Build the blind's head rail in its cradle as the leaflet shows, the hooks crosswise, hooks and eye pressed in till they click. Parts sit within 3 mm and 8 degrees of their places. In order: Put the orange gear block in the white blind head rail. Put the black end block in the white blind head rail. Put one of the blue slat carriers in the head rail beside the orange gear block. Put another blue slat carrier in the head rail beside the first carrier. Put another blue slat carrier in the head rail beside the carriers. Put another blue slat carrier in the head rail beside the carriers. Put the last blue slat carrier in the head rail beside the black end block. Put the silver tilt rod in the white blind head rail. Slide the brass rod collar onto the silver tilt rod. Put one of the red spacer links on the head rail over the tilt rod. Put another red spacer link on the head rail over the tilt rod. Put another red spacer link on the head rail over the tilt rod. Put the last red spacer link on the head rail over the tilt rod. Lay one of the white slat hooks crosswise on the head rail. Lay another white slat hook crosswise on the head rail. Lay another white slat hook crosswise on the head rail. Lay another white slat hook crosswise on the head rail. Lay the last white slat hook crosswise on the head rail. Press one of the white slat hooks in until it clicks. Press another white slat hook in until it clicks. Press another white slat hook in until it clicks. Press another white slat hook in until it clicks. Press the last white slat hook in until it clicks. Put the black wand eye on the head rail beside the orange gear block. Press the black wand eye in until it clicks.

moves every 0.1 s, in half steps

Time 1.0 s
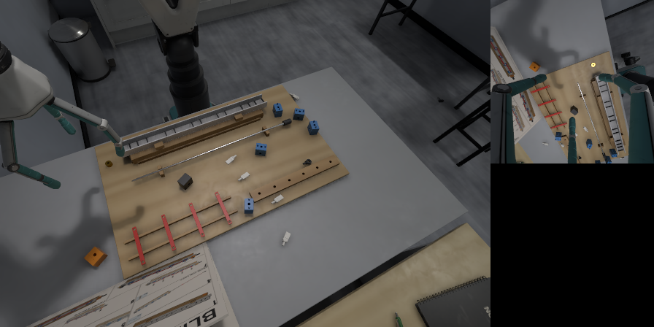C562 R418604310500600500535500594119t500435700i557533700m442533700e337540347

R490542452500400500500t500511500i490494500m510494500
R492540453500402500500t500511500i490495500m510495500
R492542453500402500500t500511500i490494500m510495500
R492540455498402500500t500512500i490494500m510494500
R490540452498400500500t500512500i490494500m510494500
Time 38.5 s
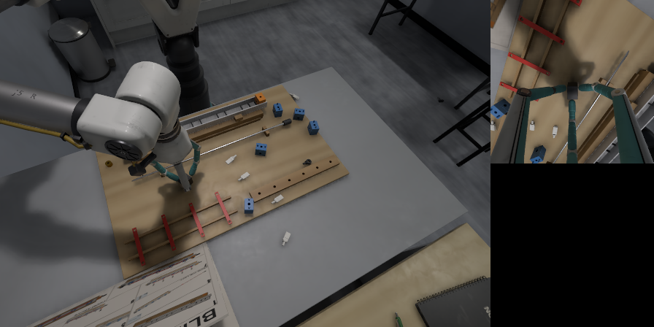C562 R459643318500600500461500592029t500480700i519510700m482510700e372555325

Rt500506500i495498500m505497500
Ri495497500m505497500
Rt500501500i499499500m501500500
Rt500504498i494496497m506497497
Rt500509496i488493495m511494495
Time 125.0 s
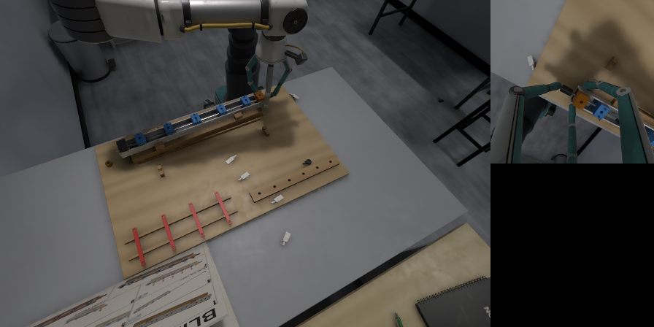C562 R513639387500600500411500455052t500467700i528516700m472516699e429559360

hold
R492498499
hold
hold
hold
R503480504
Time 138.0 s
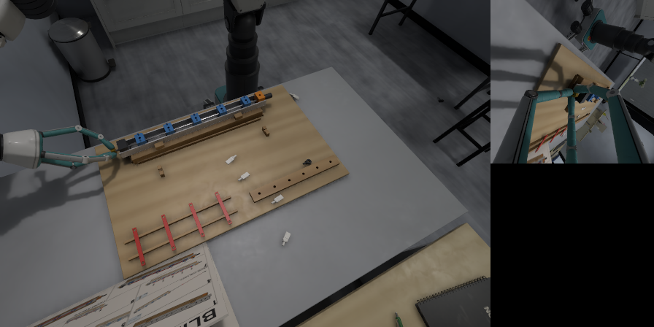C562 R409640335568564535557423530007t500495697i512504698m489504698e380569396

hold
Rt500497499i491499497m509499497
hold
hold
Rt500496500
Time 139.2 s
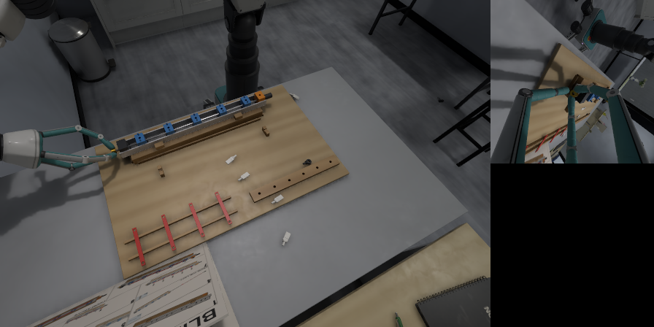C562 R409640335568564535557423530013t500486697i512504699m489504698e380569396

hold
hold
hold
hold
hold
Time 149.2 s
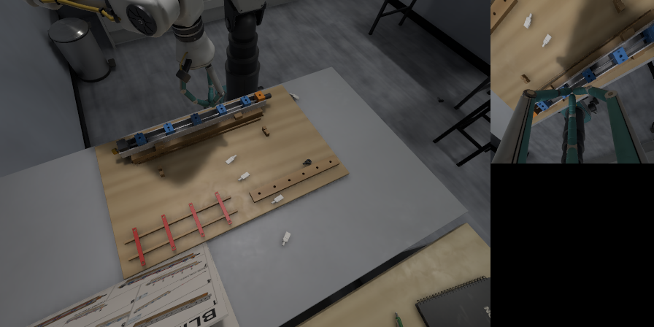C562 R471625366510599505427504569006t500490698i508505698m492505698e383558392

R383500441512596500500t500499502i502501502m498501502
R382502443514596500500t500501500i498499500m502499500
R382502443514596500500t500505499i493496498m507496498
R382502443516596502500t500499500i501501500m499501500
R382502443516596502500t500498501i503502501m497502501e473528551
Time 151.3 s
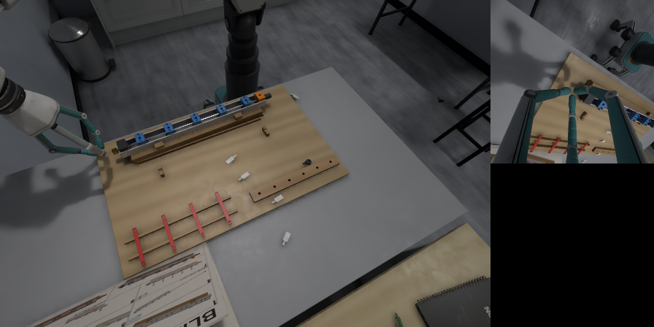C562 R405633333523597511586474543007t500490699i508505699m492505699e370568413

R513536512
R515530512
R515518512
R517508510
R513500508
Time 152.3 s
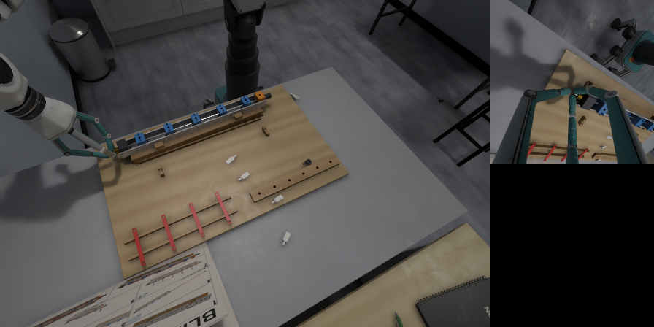C562 R408639334523597511586474543007t500490699i508505699m492505699e369568414

hold
hold
R492476497500498500500t500496500i503502500m497502500
R487456490498492500500t500493500i506503500m494503500
R504444482492472499500
R529448477486448498500
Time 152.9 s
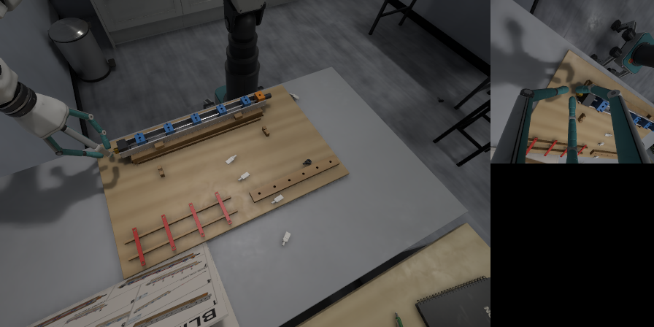C562 R407635333523597511584474547018t500484699i513508699m487508699e370567413

R558454473480426497500
R574462471478410499500
R584468470476404499500
R589476469476402499500
R591482469478400497500
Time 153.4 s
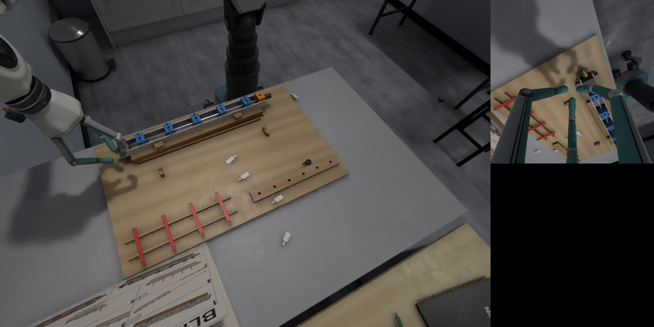C562 R420628327518598509545483588020t500483699i514508699m486508699e374564404

R591488469480400497500e538476442
R591494469480400497500e540474441
R591496467480400499500e546472441
R591496467482400500500e550472440
R591496467482400500500
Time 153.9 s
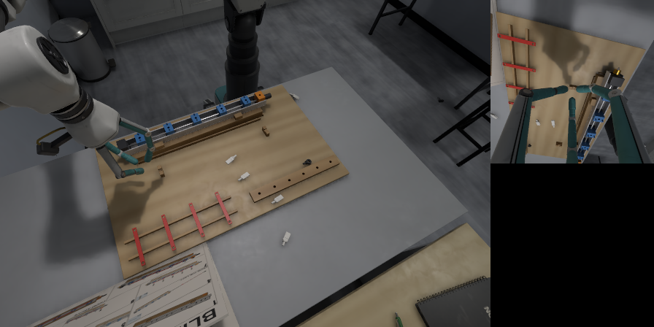C562 R437627319513599507479496598020t500483699i514508699m486508699e383558392

R591496469484400500500
R591498469484398500500
R593500469486398502500
R593502467486398502500
R591504467488398502500
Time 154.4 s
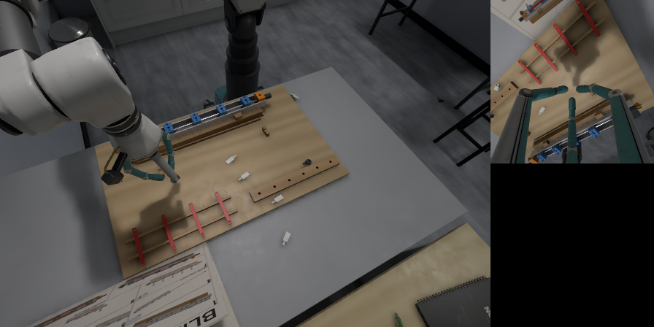C562 R454628312508600505422504562020t500483699i514508699m486508699e394555380

R591506469488398502500e571488447
R588510471489398505500e575486449
R588514471491398505500
R586518471491400505500
R582522472493404505500
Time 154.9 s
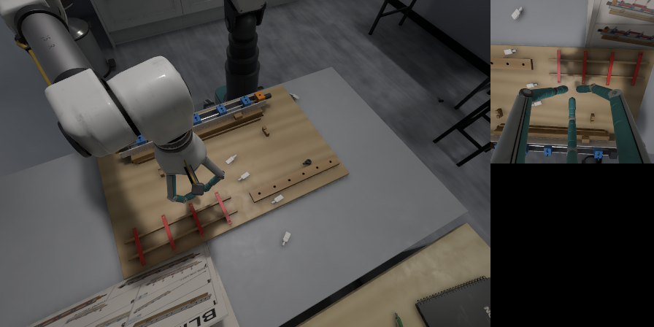C562 R471630305503600502400503497020t500483699i514508699m486508699e409552370

R570520477494420503500
R555516483496436503500
R534510490498460502500
hold
hold
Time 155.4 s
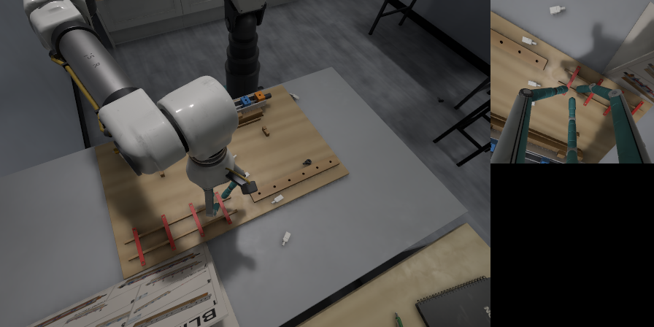C562 R481634301500600500409500457020t500483699i514508699m486508699e419553365

hold
hold
hold
R504512501
R508528497
R511542495
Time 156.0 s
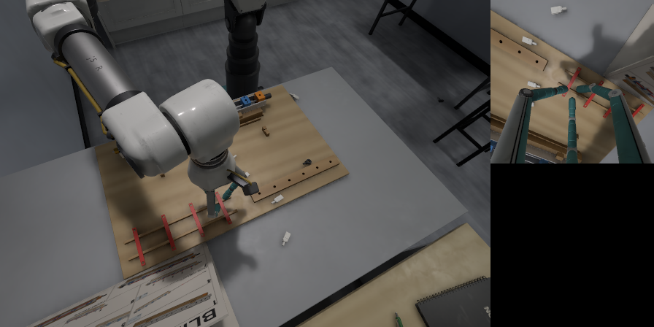C562 R482635301500600500410500457020t500483699i514508699m486508699e419554365

R511546495
R508544499
R506540503
R504526502
hold
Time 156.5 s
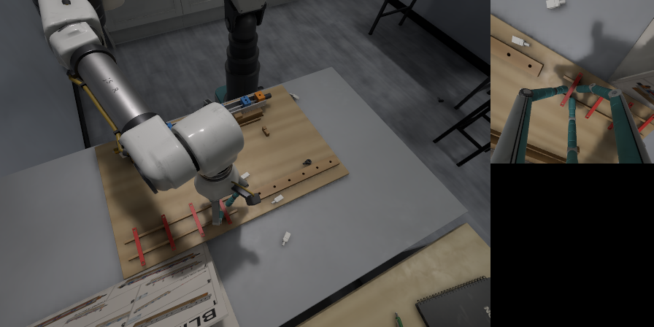C562 R483644300500600500410500457020t500483699i514508699m486508699e421558364

hold
hold
Rt500503500i498499500m502499500
Rt500505500i496498500m504498500
Rt500505500
Rt500505500i496498500m504498500
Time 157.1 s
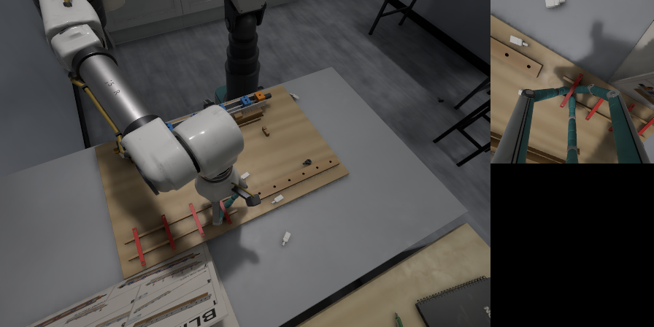C562 R483645300500600500410500457013t500488699i511506699m489506699e421558363

Rt500505500i496498500m504498500
Rt500500499
Rt500499500i496497500m504497500
Ri496497500m504497500
Ri496497500m504497500
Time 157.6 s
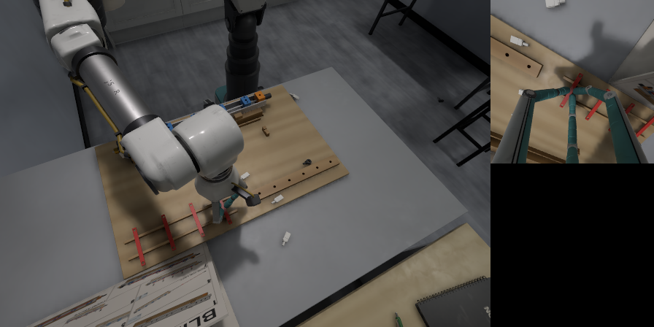C562 R483645300500600500410500457006t500488700i506504700m493504700e421558363

Ri496497500m504497500
Rt500505498i496497498m505497498
Rt500509497i492495496m509495496
R501496504t500508497
R501480506t500508498i490494496m510494496
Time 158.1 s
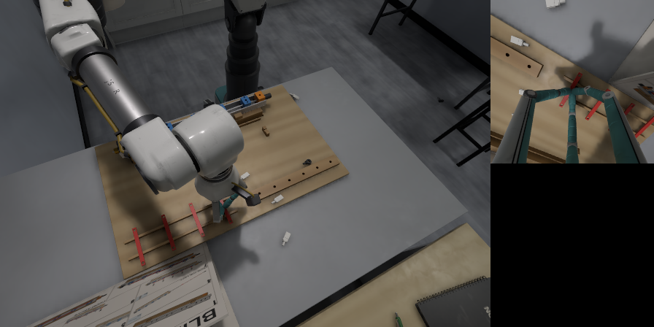C562 R483645300500600500410500457000t500491699i505503699m496503699e421558364

R500460514498494500500i489493495m511493495
R503450543498476500500t500509497i488493494m512493494e476476511
R504452577498456500500i488493495
R506462610500436500500
R508468628500424500500
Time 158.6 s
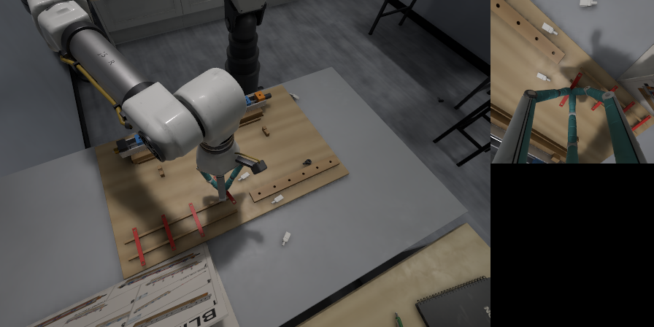C562 R484637311500600499422500437000t500491699i504503699m496503699e415554367

R509472638502418502500
R510474642502416502500
R510474644502416500500
R510474644502416500500e456494529
R510474644502416500500
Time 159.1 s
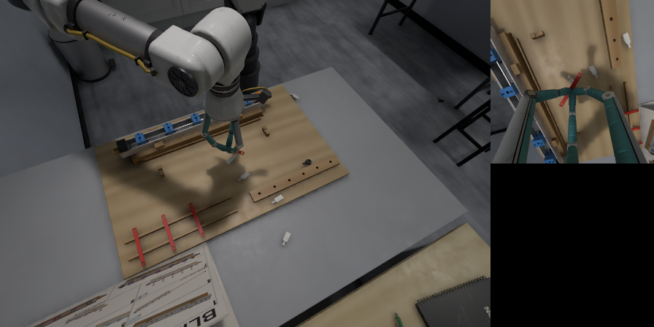C562 R486632339500600499469499405000t500491699i504503699m496503699e404553373

R510474644502414500500
R510476644502414500500
R508476642502416500500
R509476636502420500500
R508480626502426502500e493492505
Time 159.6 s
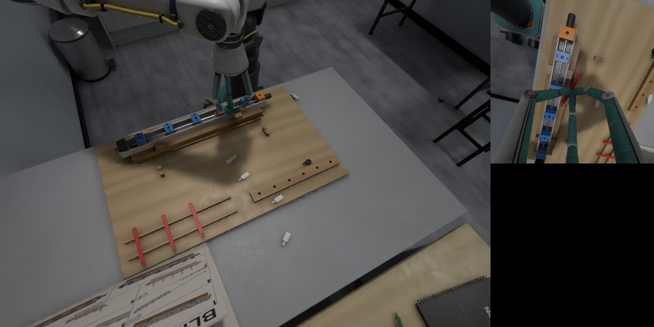C562 R488628366501600499525499403000t500491699i504503699m496503699e400552376

R506496596502444502500
R504514563502462502500
R502518533
hold
R501504506
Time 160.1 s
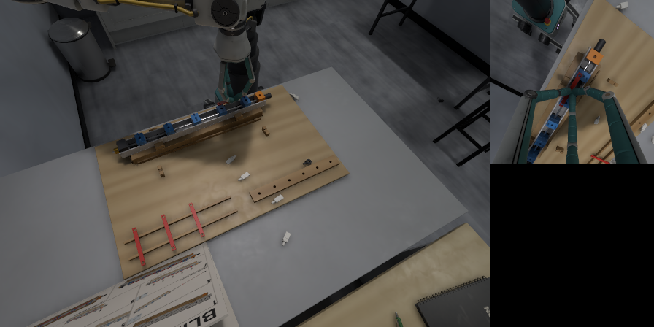C562 R488630376500600500545500411000t500491699i504503699m496503699e401551376

hold
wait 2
R502498502502500500500
R502498502504500502500
R502498500506500503500
R504498501505500505500
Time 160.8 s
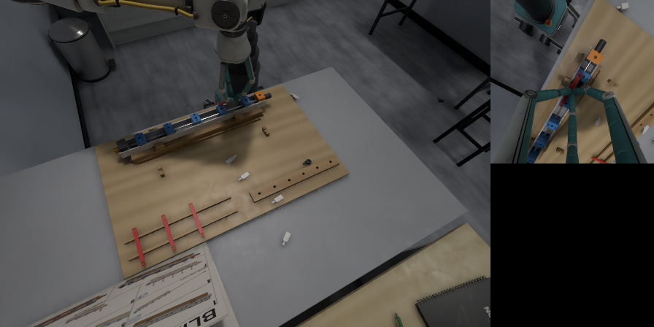C562 R488630376499600502545502411000t500491699i504503699m496503699e401552375

R504498501505500505500
R504498501505500505500
R504500501507502505500
R502500500507502505500
R502500500507500505500
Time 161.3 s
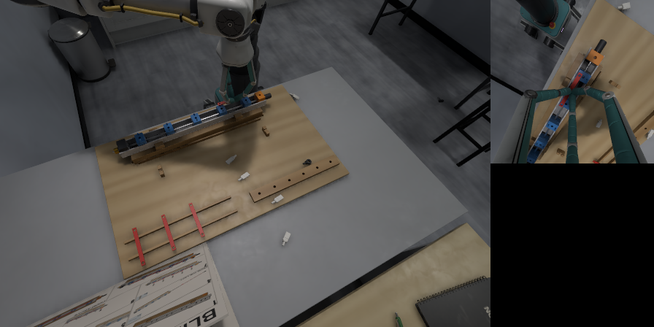C562 R489630376496600506544507411000t500491699i504503699m496503699e404552374

R502498500505500505500
R502498500505500505500
R504498501505500505500
R502502500505500505500
R502506502
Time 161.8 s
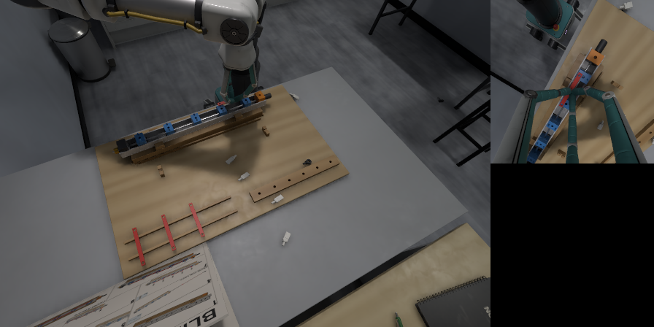C562 R489630376493599510544513411000t500491699i504503699m496503699e406551372

R501510504
R501512504
hold
hold
Rm511493495
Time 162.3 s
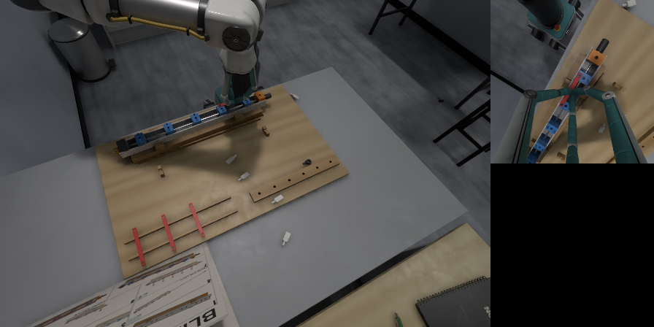C562 R489632376492599511544514411000t500491699i504503699m496503699e407552372

hold
hold
Rt500507497i490494495m509494495
Rt500501499i498499498m501499498
Rt500495500i507504500m493504500
Rt500492501i510506501m490506501
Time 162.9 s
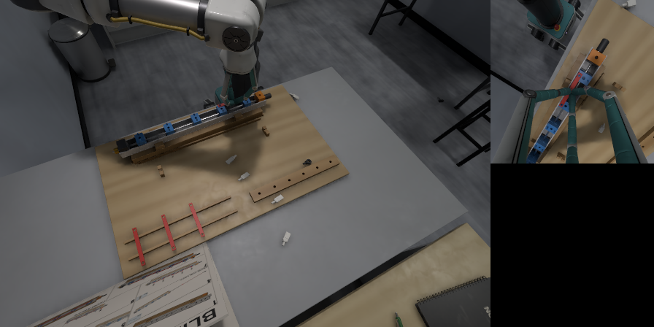C562 R489633376492599511544514411002t500490698i506503698m494503698e407552372

hold
hold
hold
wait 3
R500476500500502500500
R497458492500506500500
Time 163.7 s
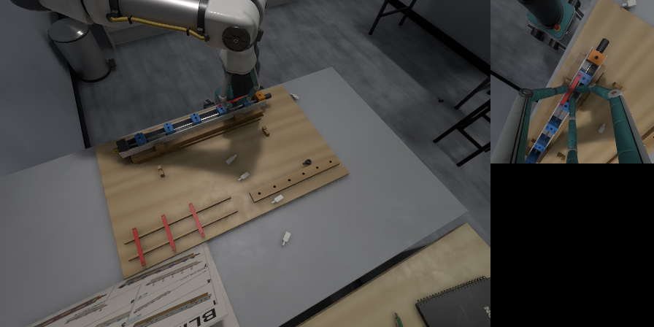C562 R489632376492599511544514411020t500483699i514508700m486508700e407552372

R489456460498524502500
R479470427494542503500e474494517
R471488394492560503500e471498519
R464500372489570505500e476504515
R461508364489576505500e480506512
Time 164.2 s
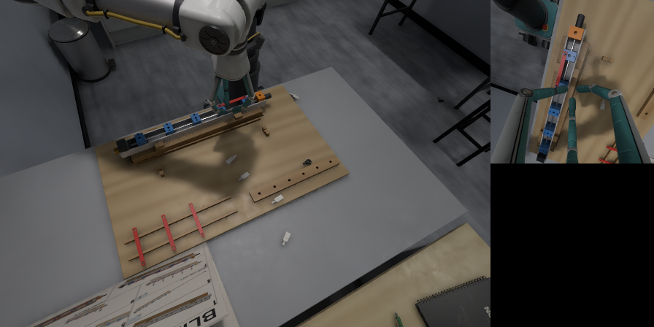C562 R485627362494599510518511402020t500483699i514508700m486508700e403551374

R459512360487580504500e491508505
R459512360488580502500e494506503
R459512360488580502500e504504497
R459512360488580500500
R460512358490580501500
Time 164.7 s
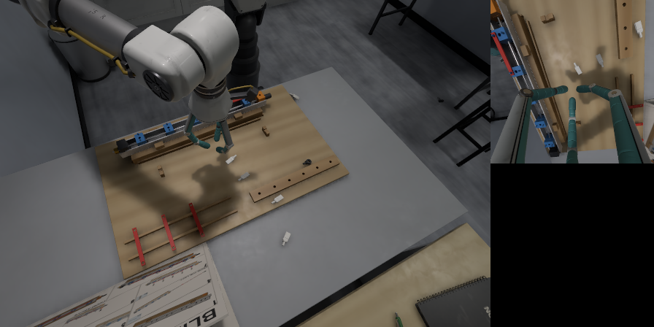C562 R477630333496600506465505407021t500483699i514508700m486508700e403552374

R459512360490580501500
R459510360490580499500
R461510362490578499500
R462510370490574499500
R470508389492562499500
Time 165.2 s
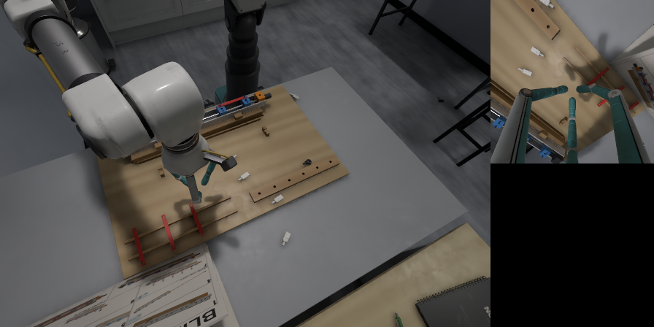C562 R469633305499600503422501438021t500483699i514508700m486508700e409553370

R477506414492548499500
R486500448494530499500
hold
hold
hold
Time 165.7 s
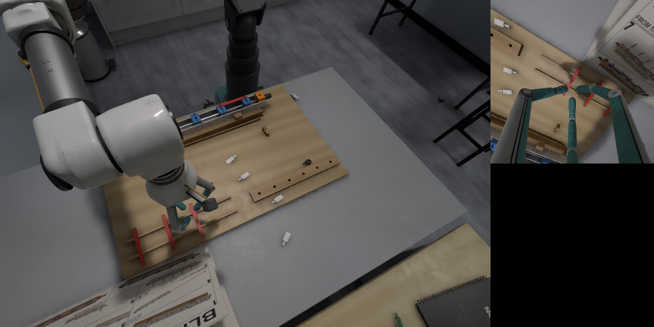C562 R465634294500600500410500456021t500483699i514508700m486508700e414554367

hold
R506514501
R510528497
R513544496500502500500
R511548495e520516488
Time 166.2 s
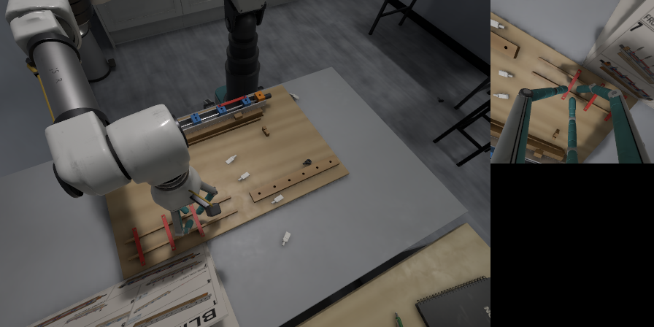C562 R467638293500600500410500457021t500483699i514508700m486508700e415556366

R508546499
R504538501
R504524502
hold
R501504504
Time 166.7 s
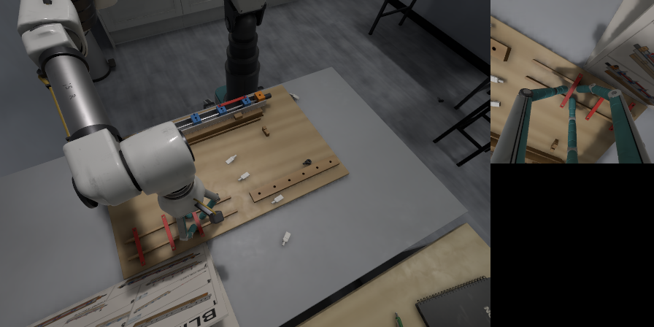C562 R467645292500600500410500457021t500483699i514509700m486508700e417557365

hold
hold
Rt500503500i498498500m502498500
Rt500505500i496497500m504497500
Rt500505500m504497500
Rt500505500i496497500m505498500
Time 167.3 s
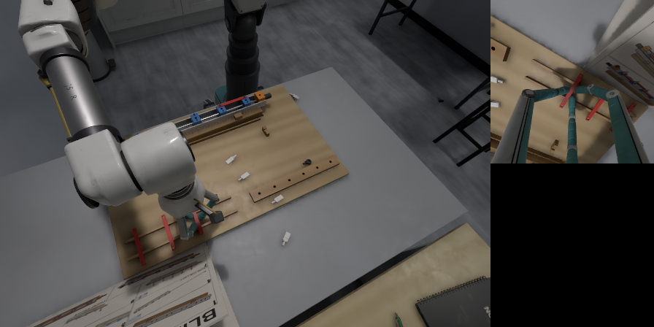C562 R467645292500600500410500457013t500487700i511507700m489506700e417558365

Rt500500499i496497500m505497500
R500496502t500499500i495497500m505497500
Ri495497500m505496500
Ri495497499m505496499
Rt500503499i497498498m503498498
Rt500507497i493496496m507496496
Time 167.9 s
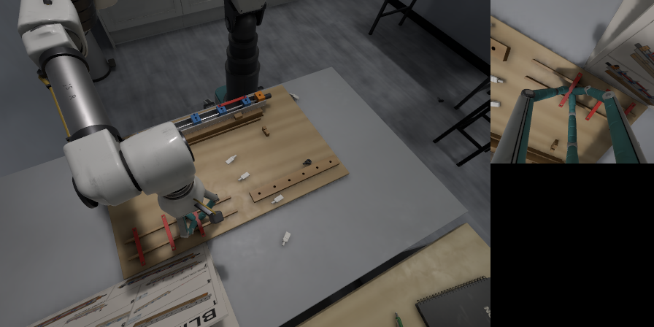C562 R467645292500600500410500457006t500485700i506503700m495503700e417558366

R501494504t500509497i492495496m509495496
R501476506500498500500
R502458516500490500500i492496497
R504448547500470500500t500505498i490495496m510495496
R507450586500446500500t500506498i489494496m511494495
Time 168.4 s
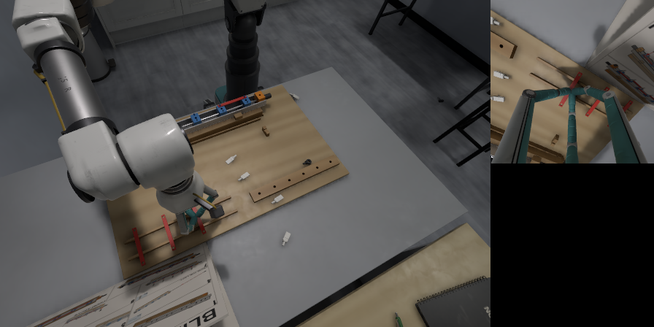C562 R467641294500600500412500453000t500490698i505502698m496502699e415556367

R511460620500424500500
R510466640500412500500
R511468649500406500500
R513468651500404500500
R513470653502402502500e438498546
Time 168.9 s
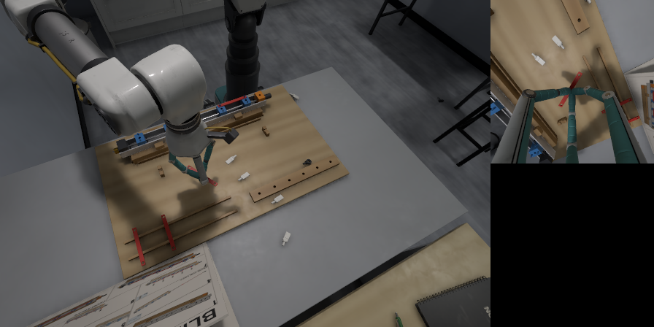C562 R470634319500600499451499413000t500490698i504502699m496502699e400555376

R513470653502402502500e446500544
R511472653502402502500e453500540
R511472653502402500500
R512472647504406501500
R511478636504412501500
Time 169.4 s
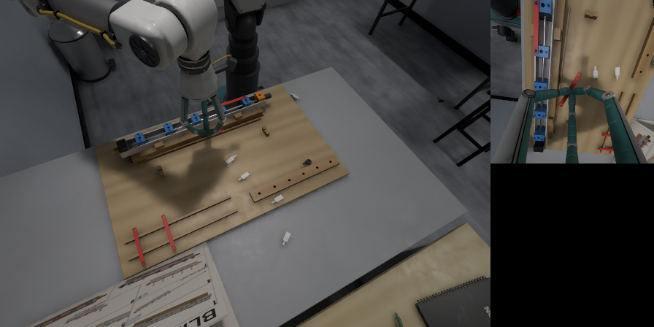C562 R472629349500600499515499401000t500490698i504502699m496502699e390555384

R509494604502434500500
R505512571502456500500
R503518539502476500500
hold
hold
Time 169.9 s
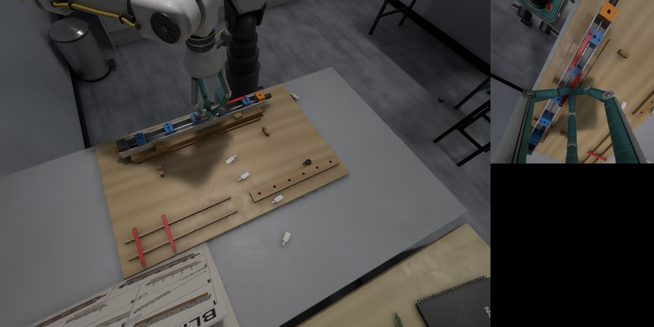C562 R473630362500600500545500411000t500490698i504502699m496502699e388556386

hold
hold
hold
R502498502502502500500
R502498500506502503500
R502498498508502503500
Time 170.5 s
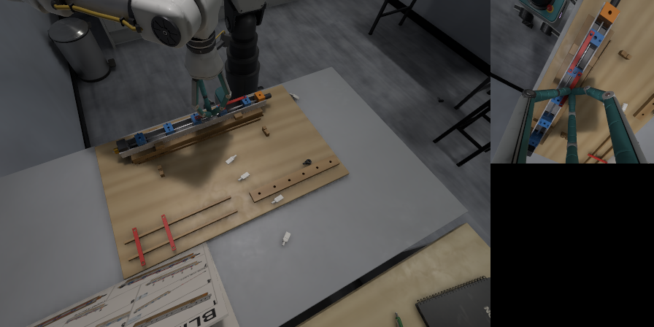C562 R473630363500600501545501411000t500490698i504502699m496502699e388556386

R502498498508500503500
R502498498508500503500
R500498500508500503500
R500498500508500503500
R502498498508500501500
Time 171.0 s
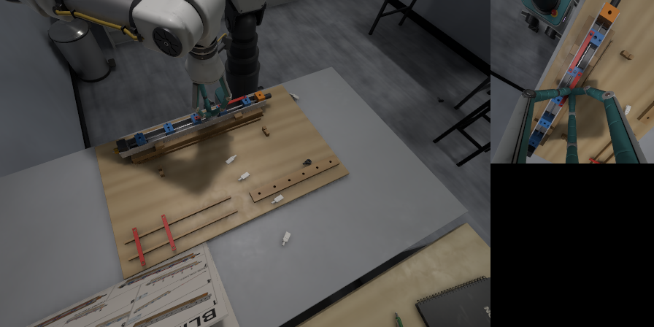C562 R473630362498600507545507411000t500490698i504502699m496502699e390556384

R502498498508500501500
R502498498508500503500
R500498498508502503500
R502498500508502503500
R500500500508500503500
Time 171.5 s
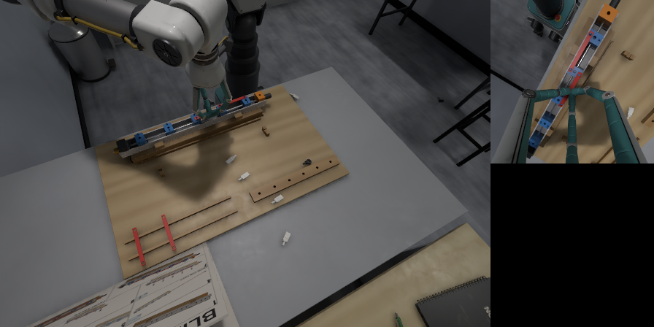C562 R473630362496599513544513411000t500490698i504502699m496502699e392556382

R502504500
R502508500504500501500
R502512502
hold
hold
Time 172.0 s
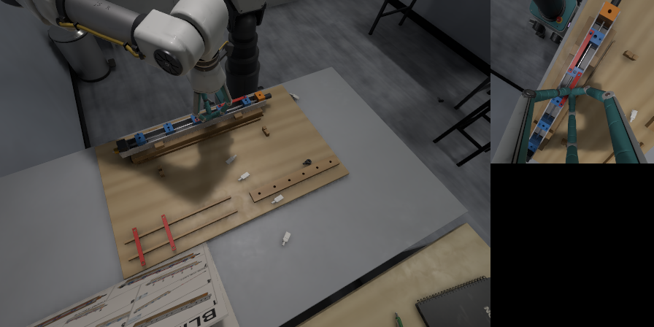C562 R473632362496599515544515412000t500490698i505502699m496502699e393556381

hold
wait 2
Rt500503499i494498497m506497497
Rt500498500i503503499m497503499
Rt500494501i509506500m490506500
Rt500493501i509506501m490506501
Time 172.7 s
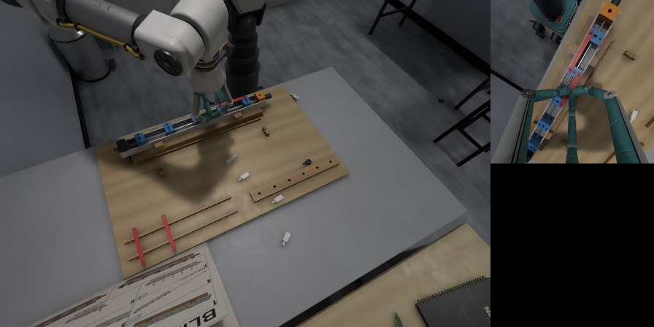C562 R473633362496599515544515411007t500488698i508504698m493504698e393556381

Rt500495501
hold
hold
R500478500e500490502
R499460494498504502500
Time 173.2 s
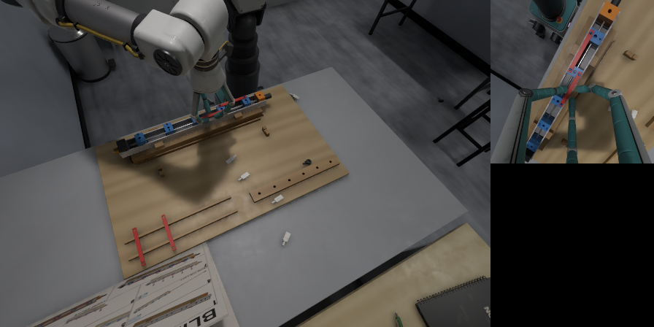C562 R473631362496599515544515411020t500483699i514508699m486508699e393556381

R490456468496520503500
R482468437493540505500
R470486405493558507500
R464500385491570507500
R462508374489576507500
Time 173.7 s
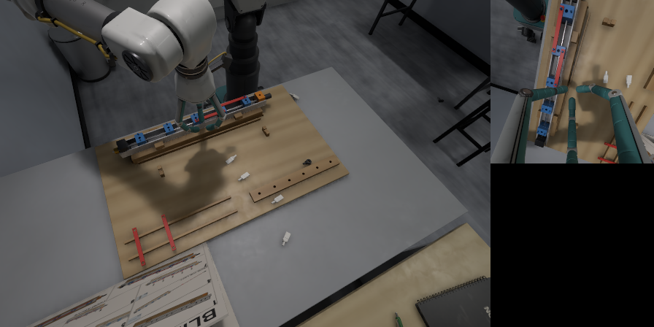C562 R469627346497599513514513402020t500483699i514508699m486508699e393554381

R460510370489580507500
R458512368489582507500e518494486
R458512368489582507500
R458512370487580504500
R458512370487580504500
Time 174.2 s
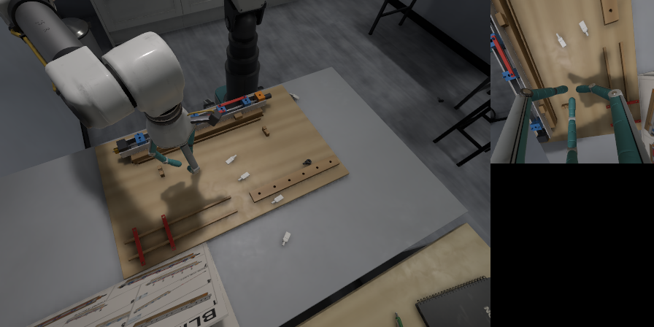C562 R460630320498600508460507409020t500483699i514508699m486508699e398553378

R458512370488580502500
R460512370490580503500
R462510374490578501500
R463508380490574501500
R468508399490564501500
